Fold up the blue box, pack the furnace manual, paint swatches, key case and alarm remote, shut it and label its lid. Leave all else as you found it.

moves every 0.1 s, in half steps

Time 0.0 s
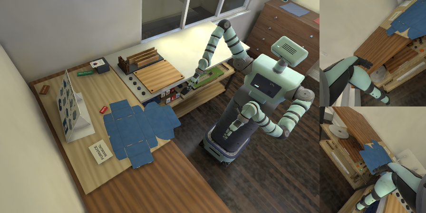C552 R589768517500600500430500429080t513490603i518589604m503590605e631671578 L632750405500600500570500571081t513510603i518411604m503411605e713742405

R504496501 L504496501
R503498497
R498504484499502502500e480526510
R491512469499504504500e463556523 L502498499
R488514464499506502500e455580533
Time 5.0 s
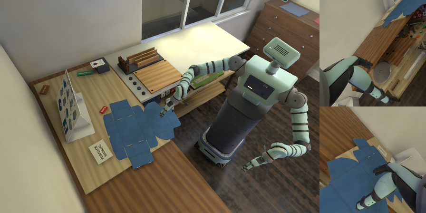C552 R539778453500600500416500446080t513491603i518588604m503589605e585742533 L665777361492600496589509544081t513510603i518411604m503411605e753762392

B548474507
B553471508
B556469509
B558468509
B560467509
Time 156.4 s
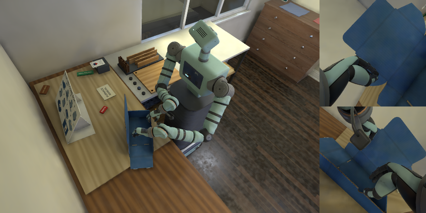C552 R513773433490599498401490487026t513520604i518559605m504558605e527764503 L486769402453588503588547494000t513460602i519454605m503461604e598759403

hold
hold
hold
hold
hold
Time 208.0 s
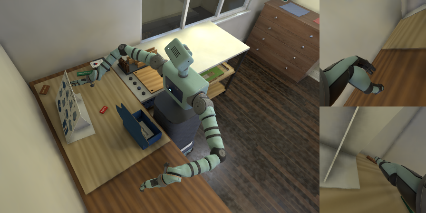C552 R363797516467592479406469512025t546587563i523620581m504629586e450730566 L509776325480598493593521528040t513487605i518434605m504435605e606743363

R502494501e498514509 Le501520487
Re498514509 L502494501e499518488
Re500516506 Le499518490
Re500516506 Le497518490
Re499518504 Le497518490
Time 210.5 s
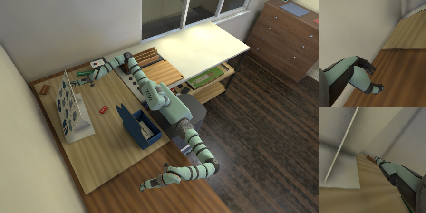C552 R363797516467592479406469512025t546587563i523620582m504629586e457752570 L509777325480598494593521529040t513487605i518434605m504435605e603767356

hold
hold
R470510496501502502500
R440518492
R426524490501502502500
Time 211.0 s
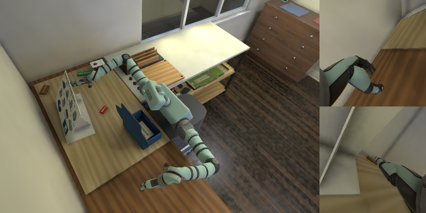C552 R359798515467592480406469513025t546587563i523620582m504629586e451756568 L509776325480598494593521528040t513487605i518434605m504435605e603767356

R426522490499502504500 L503498503
R429518491500502506500
R431516491500502506500
R429516491500502506500
R427516492500500508500
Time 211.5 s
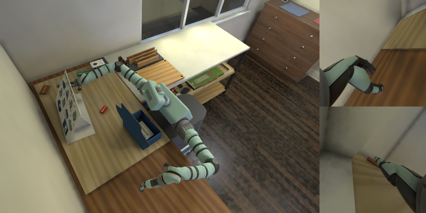C552 R336805512464591480407466514025t546587563i523620582m504629586e438769558 L509776325480598494593521528040t513487605i518434605m504435605e603767356

R426516490500498508500
R427516492500500508500
R427514492500500508500
R431512491500500506500
R459508495500500506500
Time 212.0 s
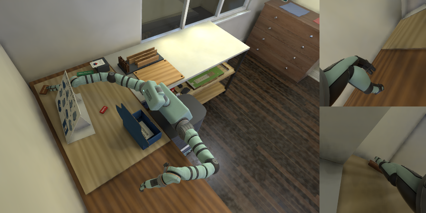C552 R316810509460589479408462513025t546587563i523620582m504629586e426781537 L508776325480598494593521528040t513487605i518434605m504435605e603767356

hold
hold
hold
hold
hold
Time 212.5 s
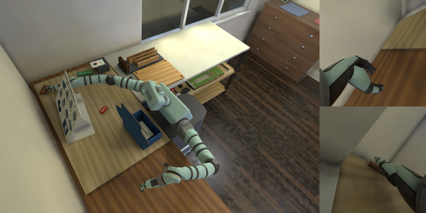C552 R314810509458588479409460513025t546587563i523620582m504629586e425782534 L509777325480598494593521528040t513487605i518434605m504435605e603767356

hold
R506496500
hold
hold
hold
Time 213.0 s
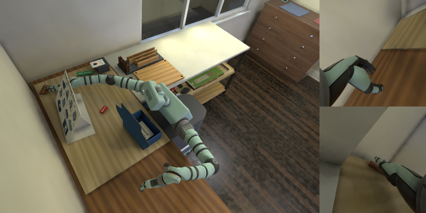C552 R314810509458588479409460513025t546587563i523620582m504629586e426782534 L509777325480598494593521528040t513487605i518434605m504435605e603767356

R502510499
R500520500
R501516502
R504506501
R506502500m499501499
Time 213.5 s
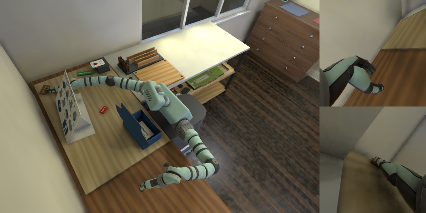C552 R313814509458588479409460513025t546587563i523620582m505630585e425784533 L509777324480598494593521528040t513487605i518434605m504435605e603767356

R504502501
hold
R506498500
R518498503499500498500m498498502
R530498504
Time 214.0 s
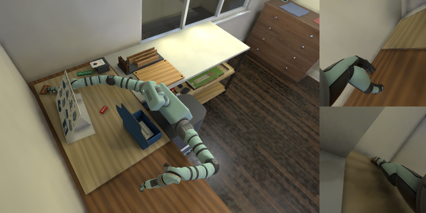C552 R315814509458588479409460513026t546587563i523620581m504632582e426784535 L508777324480598494593521528040t513487605i518434605m504435605e603767356

R537498506e513482544
R541496505499502498500m499496504
R551496504500502494500m499495504
R560494508m501499502
R567492508498500494500
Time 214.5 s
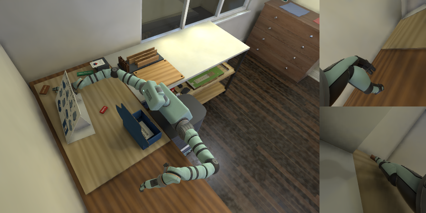C552 R328814511460589480409462514025t546587563i523620581m503629586e432777551 L508777325480598494594521528040t513487605i518434605m504435605e603767356

R567492508498500492500m501501499
R567492508500500492500
R562494507500502494500
R539494506
hold
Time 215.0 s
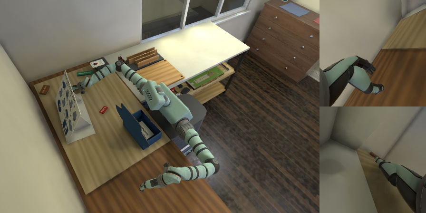C552 R342813513463591480407466515025t546587563i523620581m504629585e440768561 L509777325480598494593521528040t513487605i518434605m504435605e603767356

hold
hold
hold
R502496501
R501496502
R501494502
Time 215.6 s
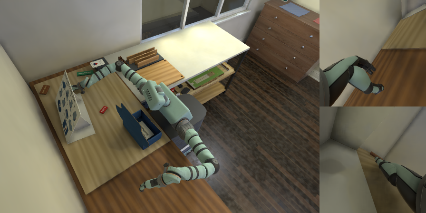C552 R342813513464591480407466515025t546587563i523620581m504629585e440768561 L509777325480598494593521528040t513487605i518434605m504435605e603767356

hold
R502496501
hold
hold
R467490501508494500500
R430482501515490500500
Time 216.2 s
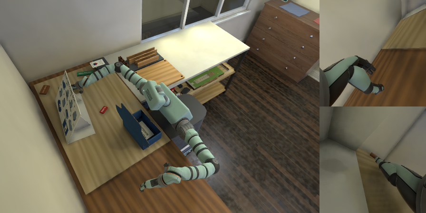C552 R339812513464592482407466512025t546587563i523620581m504629585e439769559 L509776325480598494593521528040t513487605i518434605m504435605e603767356

R416482499515490502500
R418482498515492502500
R429488497511494503500
R439494497507496502500
R449500498505498503500
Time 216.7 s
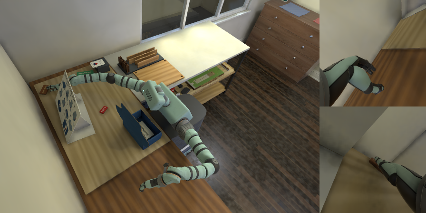C552 R316810513466593489406466501025t546587563i523620581m504629585e426780537 L508777325480598494593521528040t513487605i518434605m504435605e603767356

R474508497
R496512499
R502510501
R504512501
R506514500
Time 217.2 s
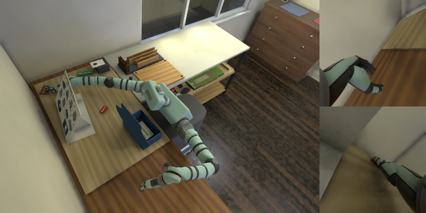C552 R314814512465593490407465501026t546587563i523621581m504630583e424782527 L509777325480598494593521528040t513487605i518434605m504435605e603767356

R506512500
R504510501m500497504
hold
Rm500496506
Ri500497503m500495506
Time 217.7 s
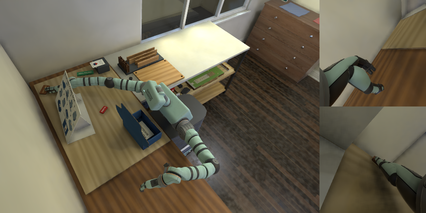C552 R314815512463592490407463501027t546587563i523622579m504632581e424783527 L509777324480598494593521529040t513487605i518434605m504435605e603767356

Ri500497504m500495506
Rm500494507
Ri499497504
Rm499494508
R507504502m499493508
R513504502
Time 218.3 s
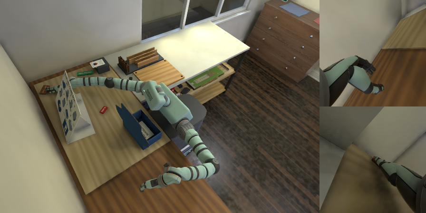C552 R313814512463592490407463501027t546587563i522622580m504632583e424783528 L509777324480598494593521528040t513487605i518434605m504435605e603767356

R522504504m500494507
R526504505i500497504m500493508
R531504506i500496504m500492510
R530502504m499491510e512486534
R528502504i500500499
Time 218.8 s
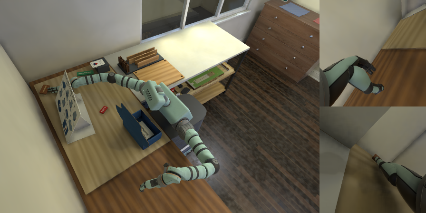C552 R319815513463592491407463501025t546587563i522618585m505632581e427781540 L509777325480598494593521528040t513487605i518434605m504435605e603767356

Ri500502497m498490511
Rm498491509
R502504501m498492508
hold
Rm498492507
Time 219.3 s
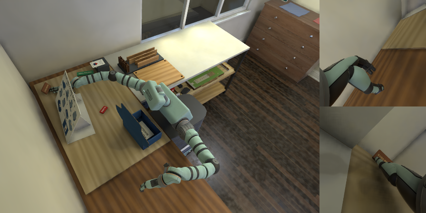C552 R321815513463592490407463501023t546587563i522617585m504628587e429780543 L509777324480598494593521528040t513487605i518434605m504435605e603767356

hold
R502504501m498493506
R501502502
R501500502m499495505
R501498502
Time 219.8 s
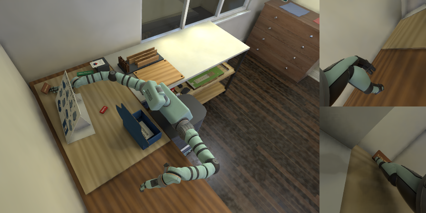C552 R321814513463592490407463501022t546587563i522617585m503626588e428780543 L509777324480598494593521528040t513487605i518434605m504435605e603767356

R501498502m499496504
R501496502
R499496502m499497503
R499494502m500498502
R502490499m501504496
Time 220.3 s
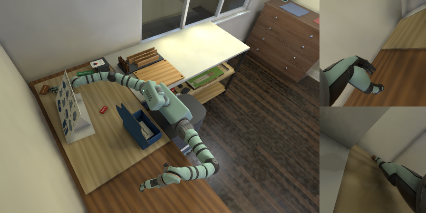C552 R320814513465593490407464501021t546587563i522618585m502623591e428780542 L508777325480598494594521528040t513487605i518434605m504435605e603767356

R502490499i501503497m501505495
R501490502
R502486501m500502498
R504480499i500502498
R504478501i500502498
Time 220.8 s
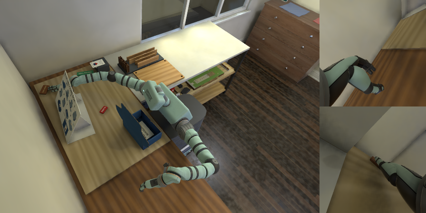C552 R319811513465593490406465501024t546587563i523620582m503628586e428779541 L508777325480598494593521528040t513487605i518434605m504435605e603767356

R502480501i500502498
hold
hold
hold
hold
R504496501i500499500
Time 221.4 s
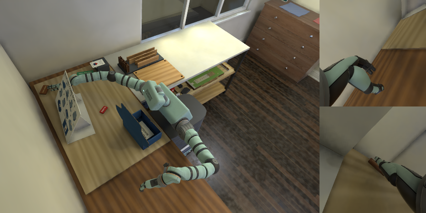C552 R319809513465593490406465501025t546587563i523622580m503628586e428778541 L508777325480598494593521528040t513487605i518434605m504435605e603767356

Re495494491
Ri500499501e497486490
hold
Re497488488
hold
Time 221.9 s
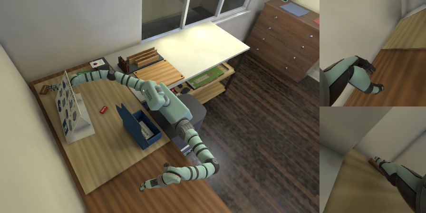C552 R319808513465593490406465501025t546587563i523621581m503628586e428774540 L508777325480598494593521529040t513487605i518434605m504435605e603767356

hold
hold
hold
R504492501 L505494503e496500499
R504492501e495510497 Le491512496
R502498499e493518498 Le488520493
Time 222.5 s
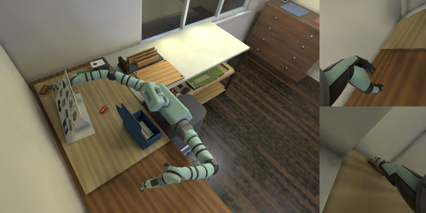C552 R320808513465593490406465501025t546587563i523621581m503628586e428774541 L509776325480598494593521528040t513487605i518434605m504435605e603769356

R502500499e493520498 L502500501e488520493
R502498499e495514497 L502500501e491512496
L505496503
R504494501
hold
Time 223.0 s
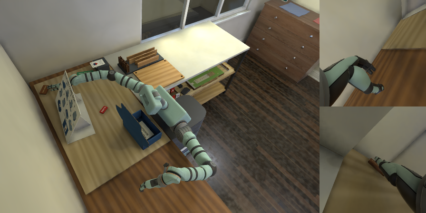C552 R319808513465593490406465501025t546587563i523621581m503628586e427777542 L509776324480598494593521528040t513487605i518434605m504435605e601773354

hold
hold
R496496507486508502500
R489490513471514502500 L503498503
R488488516468514503500
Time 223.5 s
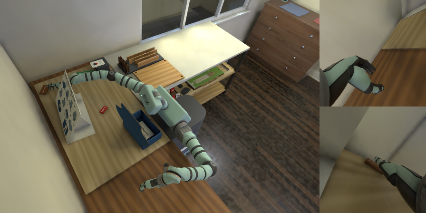C552 R317807515463591480407465512025t546587563i523621581m503628586e427777542 L509777325480598494593521528040t513487605i518434605m504435605e601773355

R489490513468514503500
R491490511468516503500
R490488509468514503500
R491486507468512503500
R495486504467512501500
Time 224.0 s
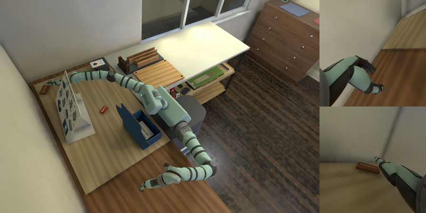C552 R314805516458581460410470532025t546587563i523621581m503628586e427779541 L509777325480598494593521528040t513487605i518434605m504435605e601773355

R494484502467512501500
R494484500467512501500
R496486499467512501500
R496484499465512502500
R496484499466510504500
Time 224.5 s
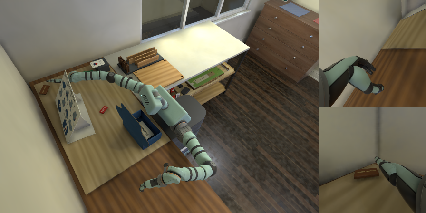C552 R311801516452565441415483551025t546587563i523621581m503628586e426781540 L509777325480598494593521528040t513487605i518434605m504435605e601773355

R498484499468510503500
R498484499467510501500
R497484497465510502500
R497484497465510502500
R497484497465510502500
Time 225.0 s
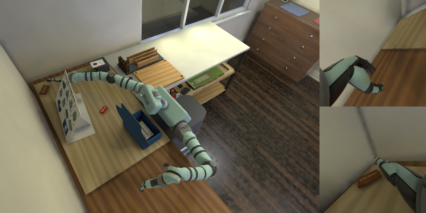C552 R309796515444540427421503562025t546587563i523621581m503628586e426782540 L509777325480598494593521528040t513487605i518434605m504435605e601773355

R496486495467510501500
R496486495467510501500
R495488497465512502500
R491488498465512502500
R485490498466510504500
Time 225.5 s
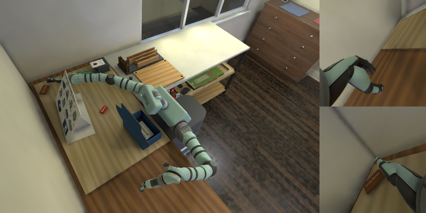C552 R305793513436514424428523565025t546587563i523621581m503628586e425784537 L509777325480598494593521528040t513487605i518434605m504435605e601773355

R484496501468508505500e478526423
R492510500480504502500e485520433
R502514499494502500500
R506512498
R508508498
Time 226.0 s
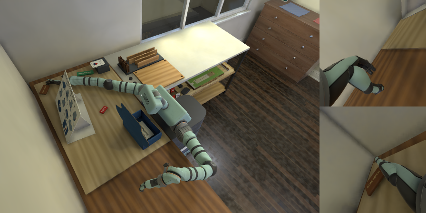C552 R303795513434505425429531564025t546587563i523621581m503628586e422788527 L508777325480598494594521528040t513487605i518434605m504435605e601772355

R508504500
R506498500
hold
hold
hold
Rm500501499
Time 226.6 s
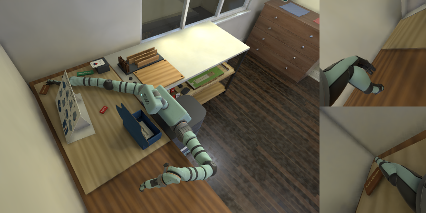C552 R303796513434505425429530564025t546587563i523621581m504628586e422789526 L509777325480598494593521528040t513487605i518434605m504435605e601772355

R507496496
R507494490500498500500
R511488487
R518488484501498502500
R526494482501496502500
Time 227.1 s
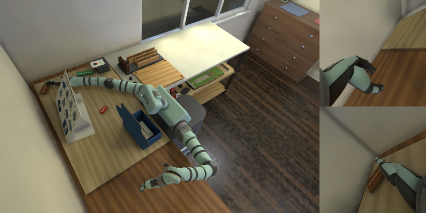C552 R303795511435505424429530563025t546587563i523621581m504629585e423787532 L508777324480598494594521528040t513487605i518434605m504435605e601772355

R529498479m500499501
R528500482499498498500e510472526
R526500482499496498500e507478519
R528502480499496498500e505488519
R528502480499496498500e508504521 Le496496501
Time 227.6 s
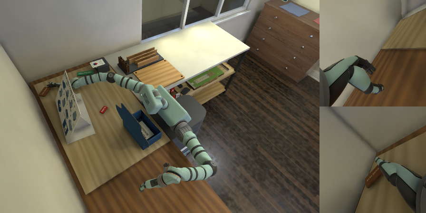C552 R310796505438505422427530561025t546587563i523621581m504629585e426781540 L508777324480598494594521528040t513487605i518434605m504435605e601772355

R528496482498498501500e508512523
R526498480498496501500e507516519
R524494483e506512515
R526496480500496500500
R521496486
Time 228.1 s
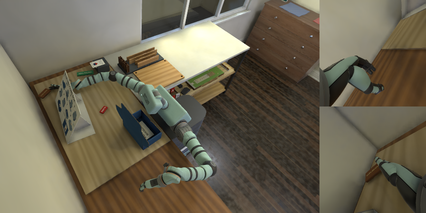C552 R315796501439505421426531559025t546587563i523621581m504629585e429783547 L508777325480598494593521528040t513487605i518434605m504435605e601772355

R511498495
hold
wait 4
R504498499m499499501
hold
hold
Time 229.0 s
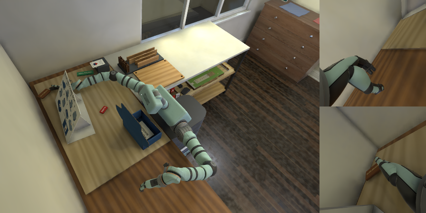C552 R317796499440505420425531559025t546587563i523621581m504629585e429783547 L509777325480598494593521528040t513487605i518434605m504435605e601772355

R505486503
R507476504498502499500
R508472506m500500501
R504472505498500499500m501500500e496498495
R487480504493504496500
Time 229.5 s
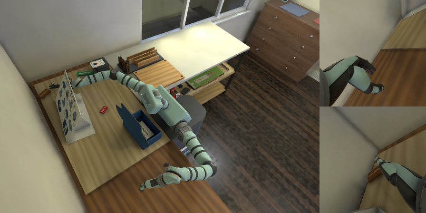C552 R317791500439504421426532559025t546587563i523621581m503629585e430781548 L509777325480598494593521528040t513487605i518434605m504435605e601773354

R469488501490506493500m500501498
R461490501488506493500m500502497
R461488501486508496500m500502497
R461486501488508495500
R463488500488508495500
